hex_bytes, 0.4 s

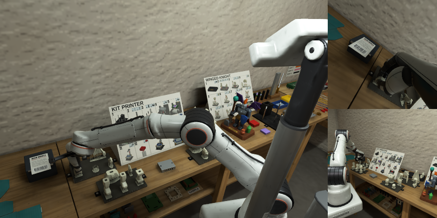R -345 795 779, -2 100 5, -50 -5 86, 7, tips 22 53 176, 33 80 177, 8 80 177, -14 58 83, -30 58 75. Base. Camera 853, 3 51 86, 100 -6 0

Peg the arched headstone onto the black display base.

7FC7F97F2800800800FFF8008008008008008008008008007F28177E77FA8077EB800800800
